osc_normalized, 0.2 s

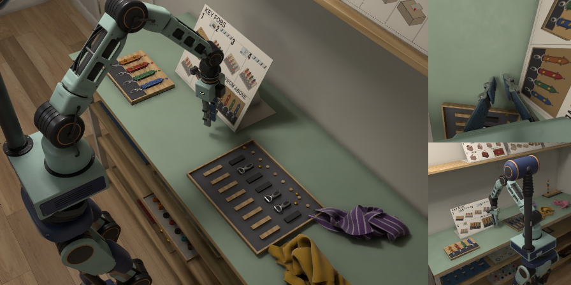R 543 20 912, -1 0 -100, 92 40 -1, 21. Base. Camera -196 -1124 2211, 38 58 -72, 83 -55 0

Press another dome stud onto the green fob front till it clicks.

[0.073, -0.278, -0.016, 0.002, 0.003, -0.197, 0.69, 0.000, 0.000, 0.000]
